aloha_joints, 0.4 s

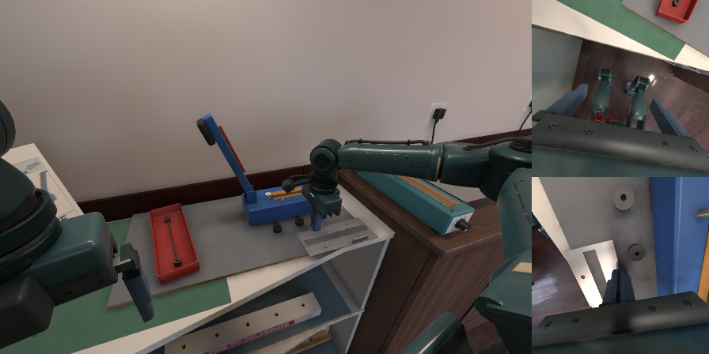R joints 99 69 -108 98 91 -79 -51, 449 -390 25, 1 0 -100, 98 -18 1, 2. L joints 108 28 -79 122 114 -97 98, 296 60 202, 0 0 -100, 0 -100 0, 110. Torso joints 257. Base. Camera 108 -44 449, 75 -42 -51, -49 -87 0
[1.889, 0.486, -1.376, 2.135, 1.995, -1.699, 1.705, 1.00, 1.722, 1.212, -1.881, 1.717, 1.595, -1.385, -0.891, 0.02, 0.257, 0.000, 0.000, 0.000]

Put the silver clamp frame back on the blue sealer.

[1.889, 0.487, -1.376, 2.135, 1.995, -1.699, 1.705, 1.00, 1.764, 1.211, -1.845, 1.713, 1.620, -1.456, -0.895, 0.00, 0.257, 0.000, 0.000, 0.000]
